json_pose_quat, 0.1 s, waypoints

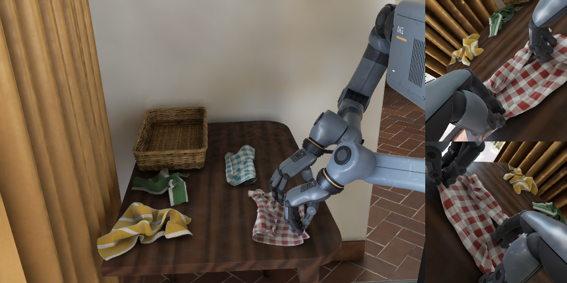R 416 28 16, 1 0 -100, 97 24 0, 57, tips 17 10 124, 27 83 125, 6 84 124, -16 84 121. L 432 186 33, 0 0 -100, -96 27 0, 0, tips 16 -39 124, 24 -51 125, 6 -49 125, -13 -47 121. Base. Camera 647 1064 648, -1 -92 -40, -100 3 -4
{"right": {"position": [0.416, 0.028, 0.016], "rotation": [0.003, 0.618, 0.786, 0.001], "gripper": 0.057, "thumb": [0.017, 0.010, 0.124], "index": [0.027, 0.083, 0.125], "middle": [0.006, 0.084, 0.124], "ring": [-0.016, 0.084, 0.121]}, "left": {"position": [0.432, 0.186, 0.033], "rotation": [0.000, -0.604, 0.797, -0.002], "gripper": 0.000, "thumb": [0.016, -0.039, 0.124], "index": [0.024, -0.051, 0.125], "middle": [0.006, -0.049, 0.125], "ring": [-0.013, -0.047, 0.121]}, "base": [0.000, 0.000, 0.000]}

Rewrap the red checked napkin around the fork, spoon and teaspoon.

{"right": {"position": [0.410, 0.026, 0.016], "gripper": 0.047, "thumb": [0.017, 0.015, 0.124], "index": [0.027, 0.078, 0.125], "middle": [0.006, 0.079, 0.124], "ring": [-0.016, 0.079, 0.121]}, "left": {"position": [0.431, 0.186, 0.033], "rotation": [-0.002, -0.602, 0.798, -0.006], "thumb": [0.020, -0.062, 0.115], "index": [0.023, -0.036, 0.119], "middle": [0.006, -0.041, 0.122], "ring": [-0.012, -0.047, 0.121]}}
